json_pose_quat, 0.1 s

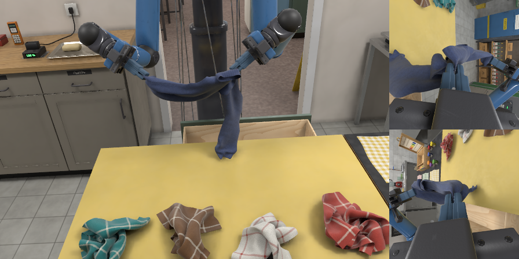R 484 -217 1114, 44 75 -49, 22 -62 -76, 3. L 486 69 1114, 38 -78 -50, -20 -59 78, 4. Base. Camera 1493 -18 1547, -84 -4 -54, -1 100 -7
{"right": {"position": [0.484, -0.217, 1.114], "rotation": [0.437, -0.863, 0.000, -0.253], "gripper": 0.003}, "left": {"position": [0.486, 0.069, 1.114], "rotation": [0.453, 0.865, 0.000, 0.218], "gripper": 0.004}, "base": [0.000, 0.000, 0.000]}

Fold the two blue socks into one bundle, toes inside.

{"right": {"position": [0.487, -0.211, 1.089], "rotation": [0.427, -0.868, 0.000, -0.254], "gripper": 0.000}, "left": {"position": [0.487, 0.070, 1.087], "rotation": [0.440, 0.871, 0.004, 0.220], "gripper": 0.006}}
